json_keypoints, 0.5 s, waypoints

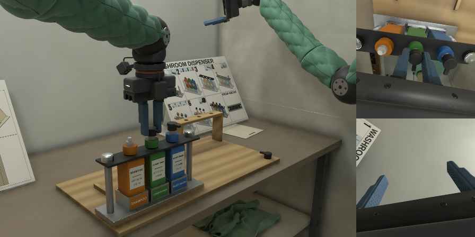R 937 -288 467, 60 76 -25, -18 44 88, 110. L 616 247 192, 0 0 -100, -11 -99 0, 24. Base. Camera 7 753 444, 69 -67 -28, -70 -72 0
{"right": {"points": [864.1, -379.1, 497.4, 947.9, -316.8, 409.5, 925.1, -259.9, 524.1]}, "left": {"points": [616.3, 246.9, 312.2, 613.3, 225.2, 192.2, 618.3, 268.5, 192.2]}, "base": [0.0, 0.0, 0.000]}

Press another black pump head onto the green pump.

{"right": {"points": [864.2, -379.2, 497.1, 948.0, -316.8, 409.3, 925.1, -260.1, 524.0]}, "left": {"points": [615.9, 246.8, 314.9, 614.4, 236.8, 194.9, 616.7, 256.6, 194.9]}}
